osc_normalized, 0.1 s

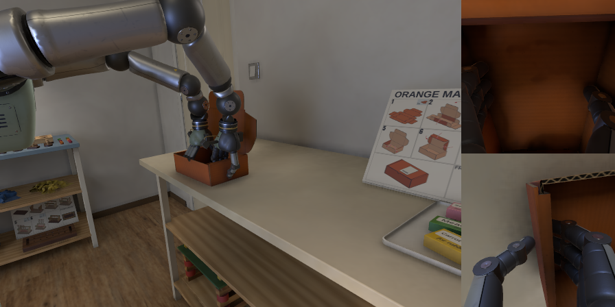R 622 -125 34, 1 17 -98, -2 98 17, 12, tips 0 -13 145, 23 16 145, 0 17 146, -23 18 145. L 625 38 19, 0 0 -100, 100 -5 0, 119, tips 0 69 145, 23 -68 147, 0 -68 147, -23 -68 147. Base. Camera 127 -892 326, 54 81 -24, 82 -57 -7

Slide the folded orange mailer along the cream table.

[0.022, 0.008, 0.094, -0.079, -0.007, 0.027, 0.61, 0.000, 0.000, 0.000, 0.000, 0.000, 0.000, 0.000, 0.000, 0.000, 0.000, -0.009, 0.001, 0.000, -0.002, 0.000, 0.000, 0.000, 0.000, -0.99, 0.000, 0.000, 0.000, 0.000, 0.000, 0.000, 0.000, 0.000, 0.000, 0.000, 0.000, 0.000, 0.000, 0.000, 0.000]
